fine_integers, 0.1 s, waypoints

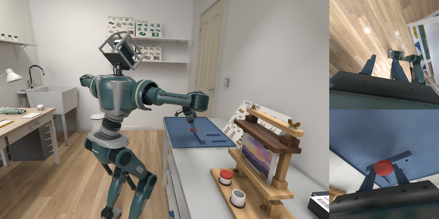R 318 -412 79, 19 -32 -93, 87 50 0, 50. L 329 333 166, -1 0 -100, 0 -100 0, 46. Base. Camera -668 -841 514, 79 55 -28, 58 -82 3
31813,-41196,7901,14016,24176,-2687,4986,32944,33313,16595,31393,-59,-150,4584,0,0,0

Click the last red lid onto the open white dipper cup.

28771,-43099,7721,14118,24177,-2720,3988,32944,33229,16671,31399,-62,-147,4585,-2,0,-1
